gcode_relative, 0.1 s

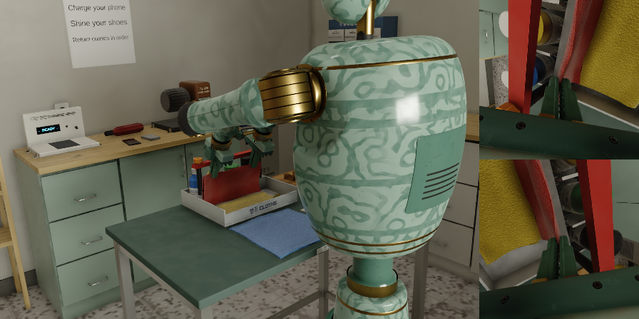R 621 -102 137, 43 0 -90, 90 0 43, 4. L 619 71 139, 44 0 -90, -90 0 -44, 4. Base. Camera -656 857 610, 79 -55 -27, -59 -81 -5

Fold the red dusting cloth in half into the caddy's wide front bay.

T1 G91 G1 X-2.3 Y-0.6 Z-2.0 A0.0 B0.0 C0.0 S0.0
T2 G91 G1 X-2.9 Y0.3 Z-1.8 A0.0 B0.0 C0.0 S1.5
